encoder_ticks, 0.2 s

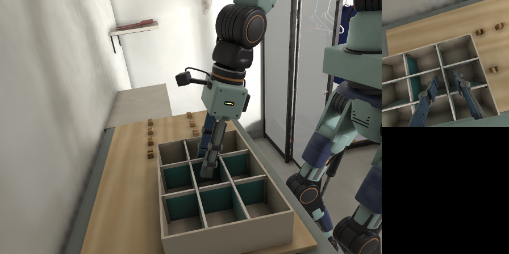R joints -25 40 -12 106 -3 17 28, 582 115 893, 32 -5 -95, -15 -99 0, 43. Torso joints 394. Base. Camera 709 569 1213, -20 -87 -44, -95 29 -13
1766,2500,1916,3259,2014,2244,2370,43,394,0,0,2048

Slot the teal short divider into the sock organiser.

1765,2482,1915,3260,2012,2261,2368,44,394,0,0,2048
